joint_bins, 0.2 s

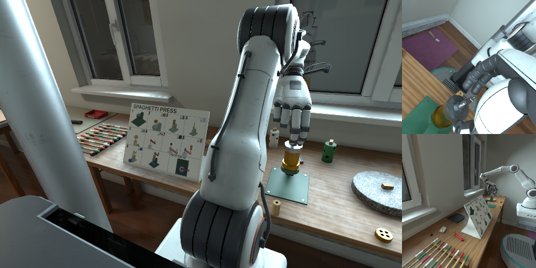R joints 3 33 74 -70 149 105, 548 -75 1035, -7 0 -100, -98 -20 7, 66, tips 21 22 176, 34 110 178, 9 110 178, -14 58 93, -31 56 83. Torso joints 503. Base. Camera -169 -95 1397, 78 42 -46, 44 -90 -7

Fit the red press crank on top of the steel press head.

118 117 137 112 117 98 124 128 128 128 128 128 128 128 128 128 128 127 129 128 128 128 128 128 128 128
